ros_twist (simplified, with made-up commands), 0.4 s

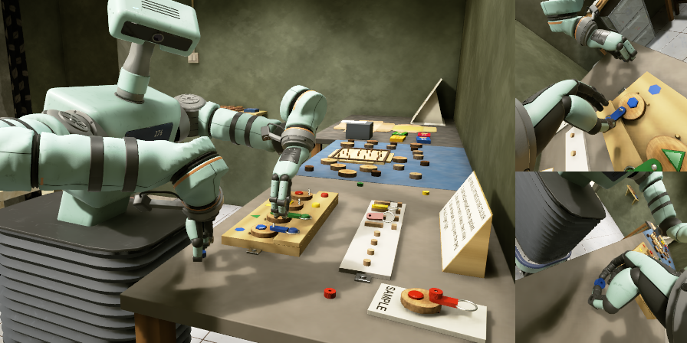R 441 -247 809, 0 0 -100, -31 95 0, 6, tips 14 25 90, 15 51 91, 5 36 59. L 542 -117 867, 0 0 -100, -7 100 0, 24, tips 13 -21 105, 20 -58 106, 6 -57 105. Base. Camera 776 -846 1118, -35 91 -23, 93 37 1

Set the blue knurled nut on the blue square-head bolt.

right_twist: {linear: {x: 0.069, y: 0.106, z: 0.109}, angular: {x: 0.00, y: 0.00, z: 0.00}}
right_gripper: {position: 0.003}
right_thumb: {thumb_x: 0.000, thumb_y: 0.000, thumb_z: 0.000}
right_index: {index_x: 0.000, index_y: 0.000, index_z: 0.000}
right_middle: {middle_x: 0.000, middle_y: 0.000, middle_z: 0.000}
left_twist: {linear: {x: 0.089, y: 0.143, z: 0.034}, angular: {x: 0.00, y: 0.00, z: -0.04}}
left_gripper: {position: 0.024}
left_thumb: {thumb_x: 0.000, thumb_y: 0.000, thumb_z: 0.000}
left_index: {index_x: 0.000, index_y: 0.000, index_z: 0.000}
left_middle: {middle_x: 0.000, middle_y: 0.000, middle_z: 0.000}
cmd_vel: {linear: {x: 0.000, y: 0.000}, angular: {z: 0.000}}
